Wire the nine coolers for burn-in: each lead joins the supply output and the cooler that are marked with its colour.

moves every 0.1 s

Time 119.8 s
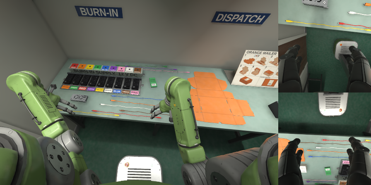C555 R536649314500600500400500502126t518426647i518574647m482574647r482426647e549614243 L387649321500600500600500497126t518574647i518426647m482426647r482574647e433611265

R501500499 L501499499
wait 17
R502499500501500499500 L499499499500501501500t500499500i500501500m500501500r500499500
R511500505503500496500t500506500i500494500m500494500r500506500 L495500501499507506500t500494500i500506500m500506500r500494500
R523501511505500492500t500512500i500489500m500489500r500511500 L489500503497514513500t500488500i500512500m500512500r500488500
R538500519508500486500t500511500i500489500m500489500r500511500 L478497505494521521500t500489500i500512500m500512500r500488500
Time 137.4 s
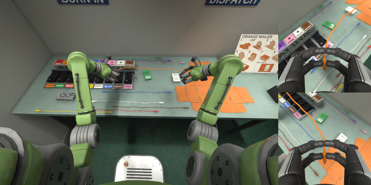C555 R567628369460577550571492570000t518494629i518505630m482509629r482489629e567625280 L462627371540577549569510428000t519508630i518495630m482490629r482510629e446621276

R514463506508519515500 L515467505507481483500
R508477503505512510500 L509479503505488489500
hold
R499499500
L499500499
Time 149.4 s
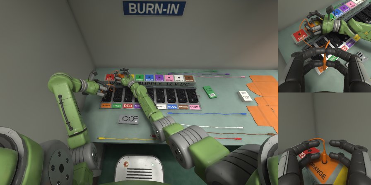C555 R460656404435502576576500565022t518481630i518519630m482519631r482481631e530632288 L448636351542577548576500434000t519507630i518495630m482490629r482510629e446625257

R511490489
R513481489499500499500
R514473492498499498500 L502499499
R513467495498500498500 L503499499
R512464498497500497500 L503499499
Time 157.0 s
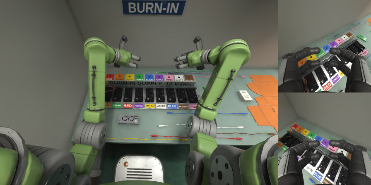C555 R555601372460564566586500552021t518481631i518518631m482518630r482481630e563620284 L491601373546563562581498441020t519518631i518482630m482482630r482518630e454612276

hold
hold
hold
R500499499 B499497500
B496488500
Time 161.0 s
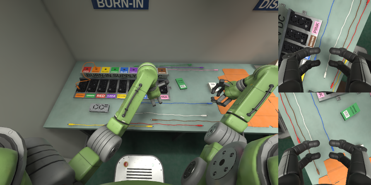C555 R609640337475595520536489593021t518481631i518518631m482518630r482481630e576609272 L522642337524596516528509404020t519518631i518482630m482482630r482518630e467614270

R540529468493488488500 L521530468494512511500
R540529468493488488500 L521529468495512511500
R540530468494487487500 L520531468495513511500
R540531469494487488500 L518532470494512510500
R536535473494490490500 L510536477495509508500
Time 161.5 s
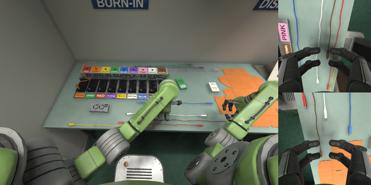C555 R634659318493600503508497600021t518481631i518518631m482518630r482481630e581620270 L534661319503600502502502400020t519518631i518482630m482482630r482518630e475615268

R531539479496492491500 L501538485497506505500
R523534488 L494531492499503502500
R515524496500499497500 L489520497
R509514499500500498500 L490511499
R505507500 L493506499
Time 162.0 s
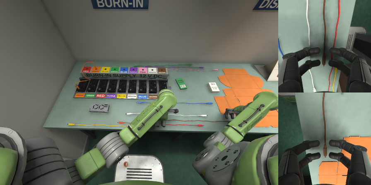C555 R644674313499600500502500600021t518481631i518518631m482518630r482481630e585630269 L531674316500600500498500400020t519518631i518482630m482482630r482518630e473620265

L497503500
R500500500
R500499500
L499499499
hold
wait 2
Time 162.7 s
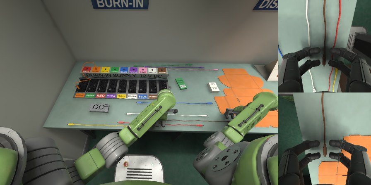C555 R645674313500600500502500600021t518481631i518518631m482518630r482481630e585631269 L530674316500600500498500400020t519518631i518482630m482482630r482518630e473621265

hold
R499498499 L498499499
hold
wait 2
R497500499 L499502500
R495501499 L499503500500501500500
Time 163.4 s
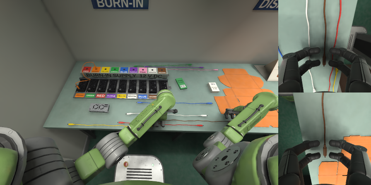C555 R644674313500600500502500600021t518481631i518518631m482518630r482481630e584631269 L530675316500600500498500400020t519518631i518482630m482482630r482518630e473621265

R494502499 L499502500
R495502500 L499501499
R497505500 L499504499
R498508499 L499508499
R499508499 L499509499
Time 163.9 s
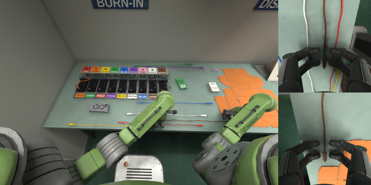C555 R643678313500600500502500600021t518481631i518518631m482518630r482481630e583632268 L530678316500600500497500400020t519518631i518482630m482482630r482518630e473622265

R499506499 L499507499
R499503499 L499504499
hold
hold
Rt500502500i500497500m500498500r500502500 Lt500498500i500503500m500502500r500498500
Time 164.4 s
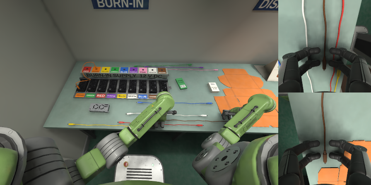C555 R643679314500600500502500600020t518482630i518518630m482518630r482482630e583633268 L530679317500600500497500400020t519518630i518482630m482482630r482518630e473623265

Rt500504500i500495500m500495500r500505500 Lt500496500i500505500m500505500r500496500
hold
Rt500503501i500496501m500496501r500504501 Lt500496501i500505501m500504501r500496501
Rt500503501i500496501m500496501r500504501 Lt500497501i500504501m500504501r500496501
Ri500496501m500496501r500504501 Lt500497500i500505500m500504500r500496500
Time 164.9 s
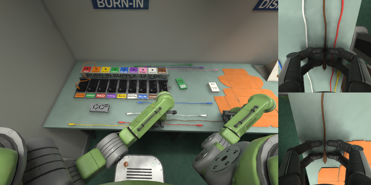C555 R643679314500600500502500600010t518486630i518513631m482513631r482487630e583633268 L530679317500600500497500400010t519514631i518488631m482487631r482514630e473623266

Rt500503500i500495500m500495500r500505500 Lt500496500i500505500m500505500r500495500
Rt500504500i500495500m500500499r500500499 Lt500496500i500505500m500501500r500498500
R499502499t500504500i500495500 Lt500496500i500505500r500501500
Rt500504500i500495500m500501500r500499500 Lt500496500i500505500m500499500
Rt500504500i500495500 Lt500496500i500505500
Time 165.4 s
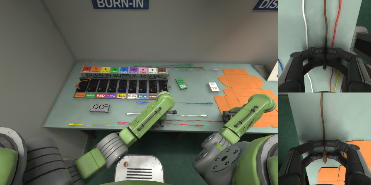C555 R643679314500600500502500600000t518491631i518507631m482513631r482487630e583633268 L530679317500600500497500400000t519509631i518494631m482489631r482513630e473623265

Rt500504500i500495500 Lt500501500i500505500
Rt500500499i500499499 Lt500497498i500506496m500506497r500495498
Rt500507495i500488492m500488493r500512493 Lt500489493i500516488m500517490r500484491
Rt500514489i500478483m500478485r500522485 Lt500482487i500524479m500525481r500475483
Rt500519485i500472476m500473478r500527478 Lt500481485i500526476m500526479r500474480
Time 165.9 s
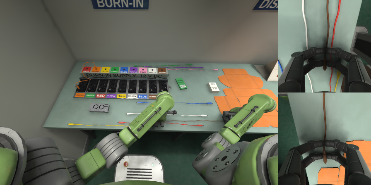C555 R643679314500600500502500600000t518493630i518505630m482510629r482490629e583633268 L530679317500600500497500400000t519508629i518496630m482491629r482511629e473623265

R498500499t500518486i500473477m500474480r500526480 L499501499t500482486i500526477r500474481
R498496499i500473478m500475482r500525482 L500497499t500484488i500525479
R498491499 L500491499m500525481r500474482
R497484499500500499500m500475482 L501486499
R496482499 L501483499
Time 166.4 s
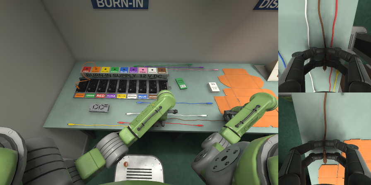C555 R642676313500600500502500600000t518493630i518505630m482510628r482490628e582632268 L530676316500600500497500400000t519507629i518497629m482491629r482511629e473621265

R497487499 L501487499
R498494499 L500494499
hold
hold
hold
hold
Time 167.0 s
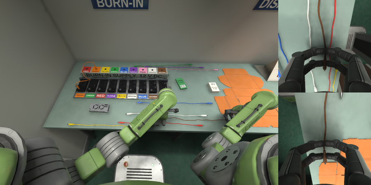C555 R642673313500600500502500600000t518493630i518505630m482510628r482490628e582631268 L531672316500600500497500400000t519507629i518497629m482491629r482511629e473620265

R499498499
R498494500 L499497499
R496484501 L500493499
R490472505502502502500 L500489500
R480462516504506506500 L500483502501499499500
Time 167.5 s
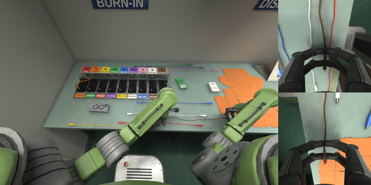C555 R641668314500600500503500600000t518493630i518505630m482510628r482490628e582628269 L531671316500600500497500400000t519507629i518497629m482491629r482511629e474618266

R472457527506508509500 L498479505501497498500
R467458533508509510500 L495479509501495496500m500526480
R466460535509510511500 L492483512502494495500
R466461536509511512500 L490486514503493494500
R465462536509511513500 L489488516503492494500
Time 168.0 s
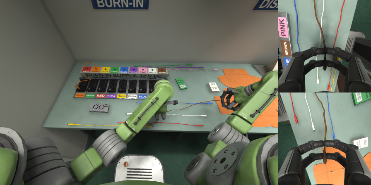C555 R623644333483597517522487597000t518493630i518505630m482510628r482490628e581611273 L529660322508600504506503400000t519507629i518497629m482492629r482511629e471616266

R465462536509511513500 L488490517503492494500
R465463537509511512500 L489490517503492494500
R464464538510511512500 L488490516503492494500t499483488
R464467538510511513500 L488490516503492494500
R463470539511512513500e498496505 L488490516503492494500e493506502
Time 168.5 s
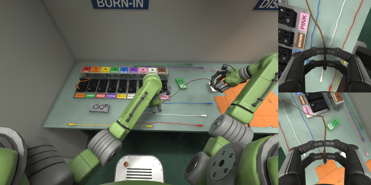C555 R604625354468587537545480587000t518493630i518505630m482509628r482490628e578602277 L523655332518598511522506403000t519506629i518497629m482492629r482511629e467616267

R462474540511512513500e487489501 L488490516503492494500t500483487r500474481e497506502
R461477540511513514500 L488490516503492494500e493503501
R461480541511513514500 L488489516504492493500i500527477
R460485542511513514500 L487492515503492493500
R460486542512513513500 L488490516503492494500
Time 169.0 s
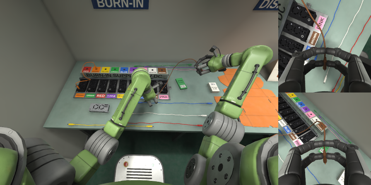C555 R583613377459569561569480569000t518493630i518505630m482509628r482490628e572602279 L517650342528594519538508408000t518507630i518496630m482491629r482511629e463618267

R460488542512513513500 L488490516503492494500t500482486
R460489542512514514500 L488490516503492494500
R460489542512514514500 L488490516503492494500
R459490542512514514500 L488490516503492493500
R459494541513514514500 L487490516503492493500
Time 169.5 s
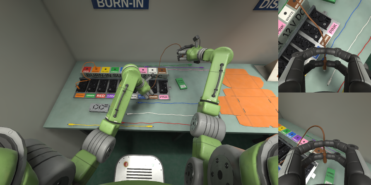C555 R561606401463544582588489546000t518493630i518505630m482509628r482490628e562608282 L512644351535589529552507415000t518507630i518496630m482491629r482511629e461619268

R461504539514513514500 L487490515503492494500
R467522533515511513500 L488490515504492494500
R476539524515508510500 L488490516504492494500
R487553512513505507500 L489490515503492494500
R496561503511503505500 L489490515503492493500
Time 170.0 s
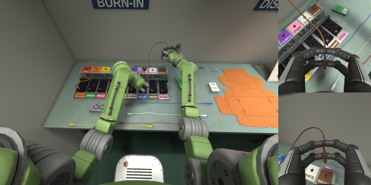C555 R547620418471515594595500530000t518493630i518505630m482509628r482490628e555621282 L505639361540583539565504424000t518507630i518496630m482491629r482511629e459619269

R500564498511501503500 L488490515503492493500
R500557499509501502500 L489491514503492494500
R500541505505501501500 L492494511502494496500
R498526508 L494496507502496497500
R497514506501500500500 L496497503
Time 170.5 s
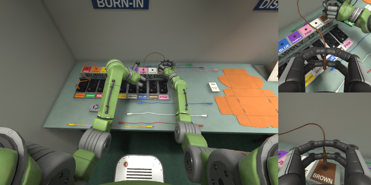C555 R546646420472503596596500528000t518493630i518505630m482509628r482490628e554633284 L501635368543577548574500433000t518507630i518496630m482491629r482511629e457620270

R497507503 L498498500
L499498499500499500500
hold
R500500499
hold
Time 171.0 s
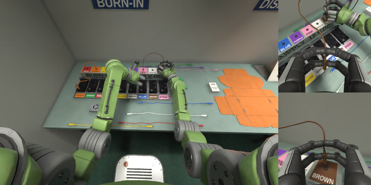C555 R546648421472502596596500528000t518493630i518505630m482509628r482490628e554633285 L500635369542577548575500434000t518507630i518496630m482491629r482511629e457620270

hold
hold
R501503499499500501500
R502507500498500502500
R501507500
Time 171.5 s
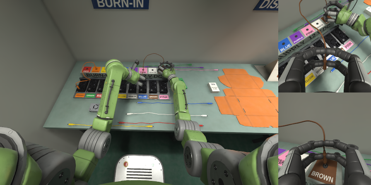C555 R546650421472503596596502528000t518493630i518505630m482509628r482490628e555633286 L500635369542577548575500434000t518507630i518496630m482491629r482511629e457620270

R500505499
R499506498
R500505499
R500506499
R500509498
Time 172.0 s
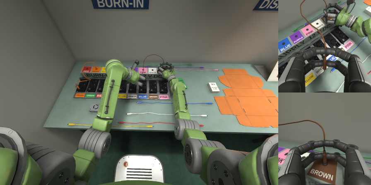C555 R546653422472503596596502528000t518493630i518505630m482509628r482490628e555633287 L500635369542577548575500434000t518507630i518496630m482491629r482511629e457620271

R500511497499500500500
R500511497
R500511497
hold
hold
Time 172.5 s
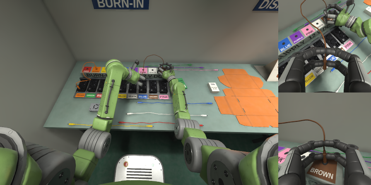C555 R546654422472503596596502528000t518493630i518505630m482509628r482490628e555633288 L500635369542577548575500434000t518507630i518496630m482491629r482511629e457620271

R500513497
R500516496
R500518496
R500518496
R500521495
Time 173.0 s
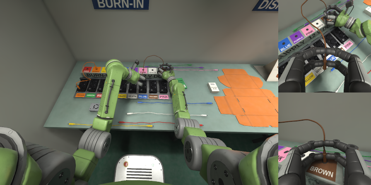C555 R547655423472502596596502528000t518493630i518505630m482509628r482490628e555633290 L500635370542576549575500434000t518507630i518496630m482491629r482511629e457620272

R500523495
hold
R500523495
hold
Rr500526482
hold
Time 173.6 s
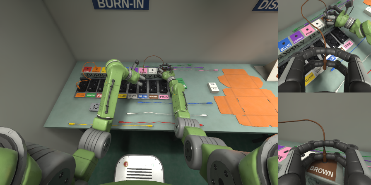C555 R547655423471502596596501528000t518493630i518505630m482509628r482490628e555633290 L500635370542576549575500434000t518507630i518496630m482491629r482511629e457620273

hold
R499511497 L504502503502500498500
R499502499r500525482 L507503503505500495500
R499500499t501511491i500482485m500482488r500518488 L511505502508501492500
R500499497t501499497i500499495m500496497r500504497 L514505501510501490500
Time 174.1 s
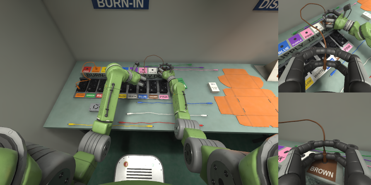C555 R546655422472504596596502528000t518493630i518505630m482509629r482490628e555633288 L502635369546572552575500434000t518507630i518496630m482491629r482511629e456623268

R503492488t500490501i500512501m500507502r500493502 L514504500512501489500
R507482480500500499500t500489501i500514501m500509502r500492502 L514504499513501489500
R511463481499500498500t500490502i500514502m500509501r500491501 L514505498512500489500
R513450486497499497500t500496501i500507501m500505501r500495501 L515505498512500489500
R513443491494499497500i500502500r500499500 L515505499512501489500
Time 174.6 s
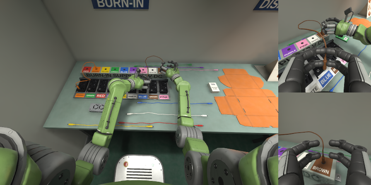C555 R551641414471508595596500529022t519481631i518519630m482519630r482481630e555633278 L512638370560546566574499433000t518507630i518496630m482491629r482511629e454631258

R512444492491500497500t500501500i500499500 L514506500512501489500
R509445492490500497500m500499500 L514506501512501489500
R509444492489500496500 L514507501513501489500
R512445490487499496500 L513510499513501489500
R516449487485496495500 L511514499512500489500
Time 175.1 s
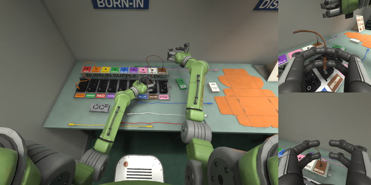C555 R557611410472528592596499530020t519482631i518518630m482518631r482482630e558619281 L520641370568517571572500431000t518507630i518496630m482491629r482511629e453638253

R524462483483491494500 L508522501510500491500
R530477480482486493500 L506528503507500493500
R527488482485486494500 L505523505504500496500
R520494487490489495500 L505515505
R512497492494493497500 L503508503
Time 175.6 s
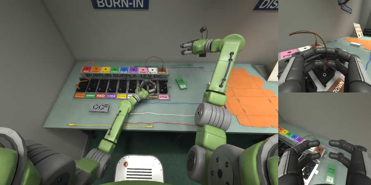C555 R570600401460554574588499548020t519482631i518518630m482518631r482482630e568601290 L523652373569502573573500431000t518507630i518496630m482491629r482511629e454644255

R505498494496496499500 L501504501
hold
R499499498 L500500499
hold
hold
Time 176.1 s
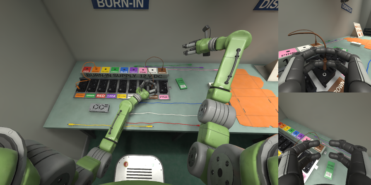C555 R572600399458557571586500551020t519482631i518518630m482518631r482482630e570598292 L524654373569502572573500431000t518507630i518496630m482491629r482511629e454644256

hold
L500503500
R499499499500500499500 L500507500
L500508500
L500506499
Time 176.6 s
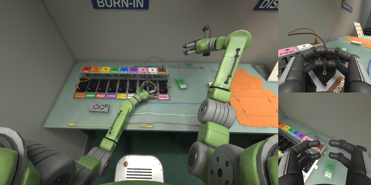C555 R572600399459558570586500551020t519482631i518518630m482518631r482482630e570598292 L524656374569502572572500431000t518507630i518496630m482491629r482511629e455645256

L499505499
L499505499
L499505499
L499507499
R499499499 L499508498
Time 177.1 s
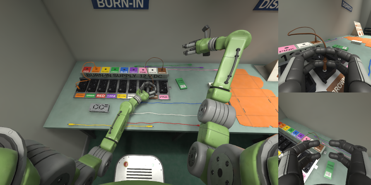C555 R572600400459558570586500551020t519482631i518518630m482518631r482482630e570598292 L525659374569502572572500431000t518507630i518496630m482491629r482511629e455645257

L499508498
hold
L499505499
hold
hold
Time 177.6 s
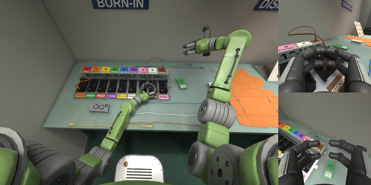C555 R572600400459558570586500551020t519482631i518518630m482518631r482482630e570598292 L525660374569502572572500431000t518507630i518496630m482491629r482511629e455645257

R502502493499498498500 L499510498
R505506486497495495500 L498514497
R508510477495491492500 L498516497
R512514470494489490500 L499516497
R513515468493488489500 L499508498
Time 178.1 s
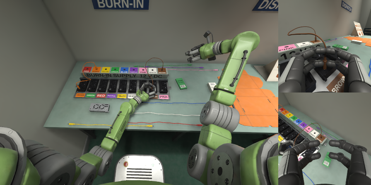C555 R576605389458568560578493562020t519482631i518518630m482518631r482482630e572598290 L525661375569501573573500431000t518507630i518496630m482491629r482511629e455645259

R513517468492487488500 L499500500
R513517467492487488500 L499498500t500488491i500518485m500519487r500480488
R512516466493488489500 L498497498t500501497i500501495m500504496r500494497
R512517465493488489500 L492489491499500502500t500510500i500487500m500492501r500505501
R511519466493488489500 L487479485497501504500t500511500i500486500m500490501r500507501
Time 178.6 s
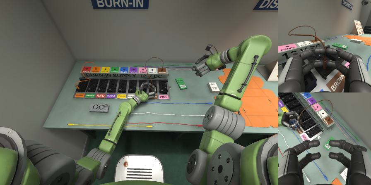C555 R583615369462583542559487579020t519482631i518518630m482518631r482482630e572597283 L522657371569505572572500431005t518512629i518491629m482489629r482513629e454645254

R510517469493489490500 L489470487493504508500t500510502i500485502m500490501r500508501
R508517472494490491500 L494470491488505513500t500504501i500493501m500495501r500505501
R509519474494491491500 L494474493486505517500i500498500r500501500
R510523473494491491500 L490485489486507520500t500499500i500501500
R510526471494490491500 L487495482487509522500
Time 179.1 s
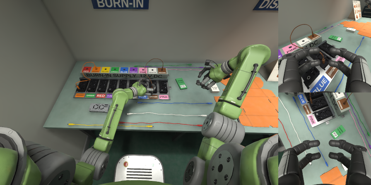C555 R589627354471592526541487590020t519482631i518518630m482518631r482482630e570599277 L518646365569540560563505423021t518519631i518481631m482481631r482518630e453637254

R510526471494489491500 L485503476488510523500e502491511
R510527471494490491500 L484508473488511524500
R509528472494491491500 L484509473489512524500
R509529473494491491500 L484510472489512523500
R509530474495491491500 L485511472488512523500
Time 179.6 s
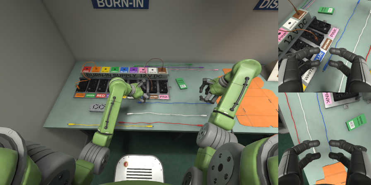C555 R595643339484598512522492597020t519482631i518518630m482518631r482482630e567607271 L508652350552578535543511411020t518518630i518482631m482482631r482518630e454631259

R509531474495491491500 L485512471488512524500
R509530474495491492500e491519487 L485512471489513524500
R510530474495491492500e491514485 L485513471489513524500e504491505
R510531475495492492500 L485513470488512523500e508488507
R510534479496494493500e493517487 L484519471488511522500e505493505
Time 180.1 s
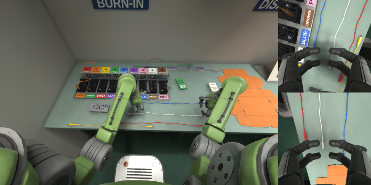C555 R601661325497600502505498600020t519482631i518518630m482518631r482482630e562618263 L498660335517598510519506402020t518518630i518482631m482482631r482518630e458625262

R510535488498496496500 L483528474490510520500e505497500
R511532494499498498500 L483532480492508515500
R511523497 L484529489
R509513498500500499500 L488522495499502502500
R505506499 L492513497
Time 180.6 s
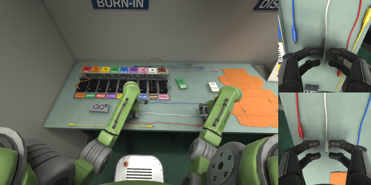C555 R607674322500600500502500600020t519482631i518518630m482518631r482482630e562625261 L490673328500600500509500400020t518518630i518482631m482482631r482518630e457627260

R502503499 L495506498500500500500
L497503499
hold
hold
hold
R493500501 L501501500
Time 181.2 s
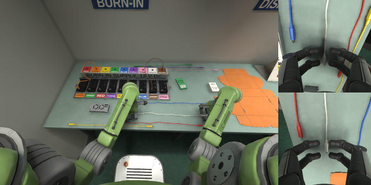C555 R607674322500600500503500600020t519482631i518518630m482518631r482482630e562625261 L489675328500600500509500400020t518518630i518482631m482482631r482518630e457628259

R488501503 L502503500
R486502504500501500500
R487503503 L500501499
R491505501 L500504499
R497508500 L499508499
